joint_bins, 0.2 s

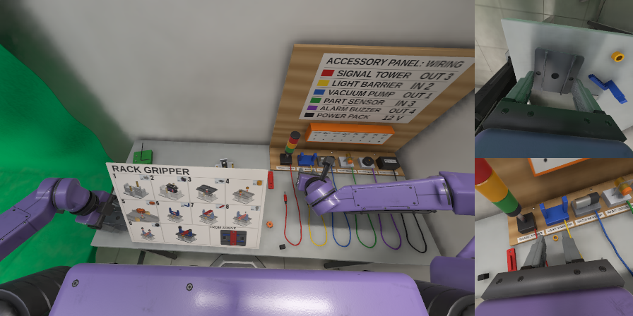R joints 99 59 39 133 -149 -81 -40, 454 -245 916, 72 -12 -68, -16 -99 0, 34. L joints 108 115 46 125 56 83 74, 285 408 885, -2 -21 -98, 100 -10 0, 75. Torso joints 837. Base. Head 1 58. Camera 120 2 1539, 54 1 -84, 3 -100 0

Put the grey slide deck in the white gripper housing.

128 128 128 128 128 128 128 92 144 135 118 128 119 139 122 176 127 128 128 128 128 128
